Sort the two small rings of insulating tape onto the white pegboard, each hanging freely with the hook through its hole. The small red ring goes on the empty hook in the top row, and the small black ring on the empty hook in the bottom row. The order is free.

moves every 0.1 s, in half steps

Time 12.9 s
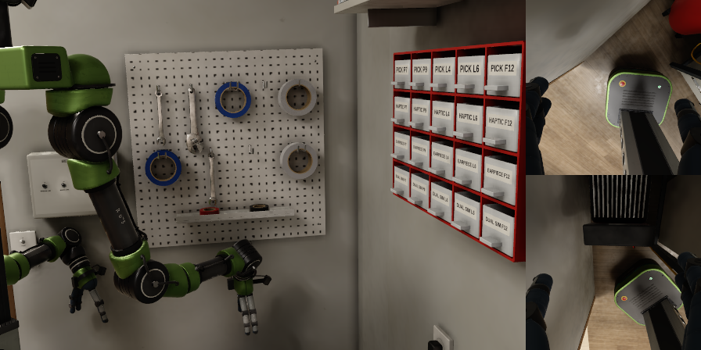C510 R481686660503600506525505403126t500425646i512574647m488574647e424622578 L357685679503600504580500440126t500575645i512426647m488426647e309624607

R498498498t500501500i500499500m500499500 L498500498
R501486496502496498500t500509500i500491500m500491500
R505464493505492495500t500512500i500488500m500488500
R510440492508484491500t500511500i500489500m500489500
R512422490513476486500t500510499i500490499m500490499
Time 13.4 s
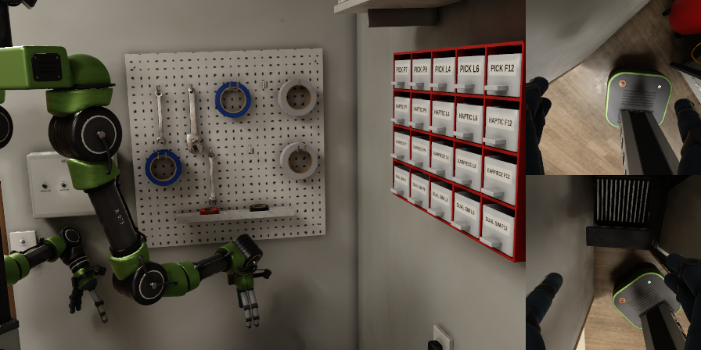C510 R482679660506599509531507405107t500438646i512561647m488561647e423622577 L357686679503600504580500440126t500575645i512426647m488426647e309624607

R514412490515468483500t500511500i500489500m500489500
R516406491518464481500t500511500i500489500m500489500
R517400495520462481500t500501500i500499500m500499500 L500498500
R519394497520462481500t500511500i500492500m500492500
R520388502522462480500t500503500i500497500m500497500
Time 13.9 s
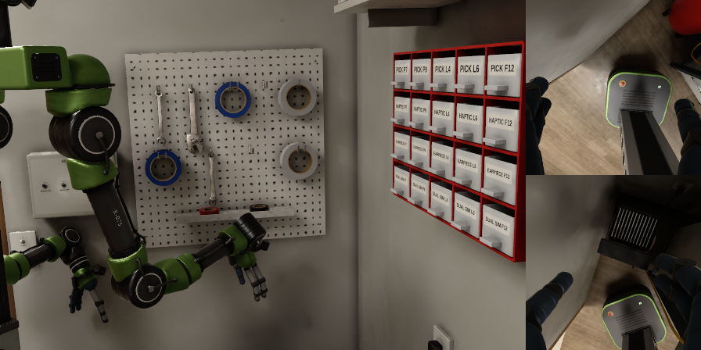C510 R486658659515595526556513418082t500450646i512549647m488549647e423623574 L357685679503600504580500440126t500575645i512426647m488426647e309625607

R521382508522462480500t500504500i500496500m500496500
R520378514522462480500t500510500i500492500m500492500
R521374520522462480500t500522497i500483499m500483499
R519376528520462479500t500505500i500495500m500495500
R520378534520462479500t500491500i500506500m500506500
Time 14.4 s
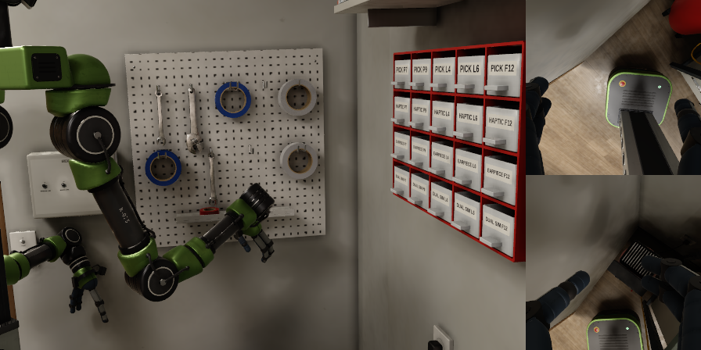C510 R491632664520587546579514440057t500464645i512538647m488538647e430620578 L357685679503600504580500440126t500575645i512426647m488426647e309625607

R519384542520462479500
R516390546521462477500
R512400553519462477500
R512410557517460477500
R511422563516460479500
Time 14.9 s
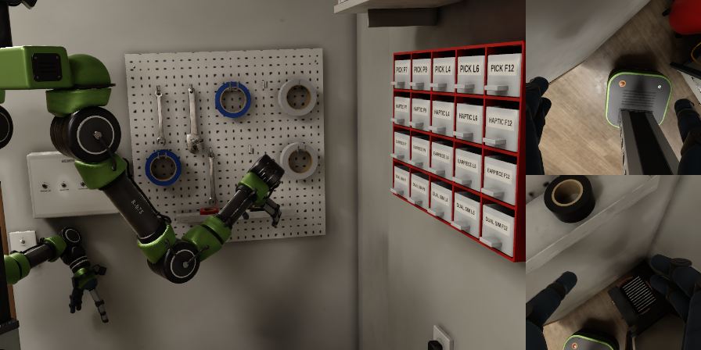C510 R495610675517576563594506467078t500452646i512547647m488547647e442613587 L358685679503600504580500440126t500575645i512426647m488426647e309625607

R507434569516460479500
R504452578514462478500
R500470587512466480500
R497490581507472483500
R494504566504480489500
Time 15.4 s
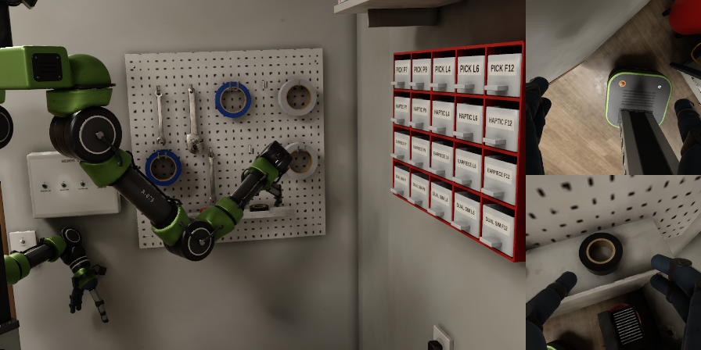C510 R496602693510568572599494492078t500452646i512547647m488547647e450603598 L358685679503600504580500440126t500575645i512426647m488426647e309624607

R492508541503488493500
hold
hold
hold
hold
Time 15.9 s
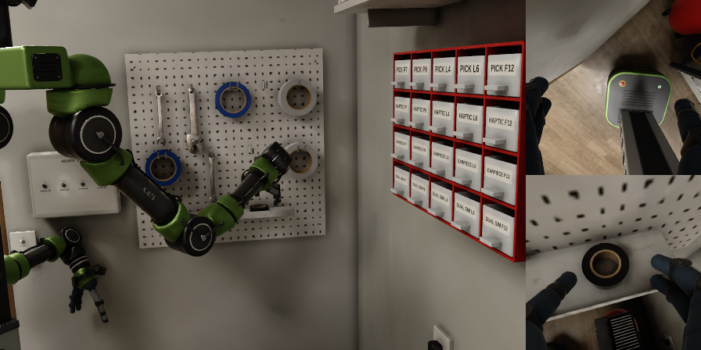C510 R495603697509567574600492496078t500452646i512547647m488547647e451602601 L357685679503600504580500440126t500575645i512426647m488426647e309624607

hold
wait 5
R496500501498500500500
R495502507496500501500
R494502511494500501500
R494502511494500501500
